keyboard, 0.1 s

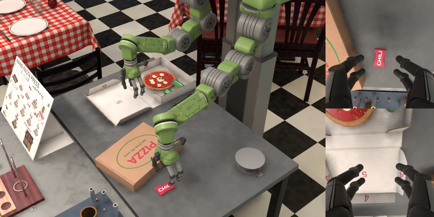R -177 1146 1548, 0 100 0, 58 0 -81, 75, tips 18 -45 147, 18 45 147, -18 45 147, -18 -45 147. L -19 1159 1025, 0 100 0, 60 0 -80, 72, tips 19 44 146, 18 -44 147, -18 -43 147, -18 43 147. Base. Camera 1241, -2 63 77, 100 3 0

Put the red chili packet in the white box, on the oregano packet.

L> d1 f4 w1 x2 thumb 0 -3 0 index 0 3 -1 middle 0 2 -1 ring 0 -2 0
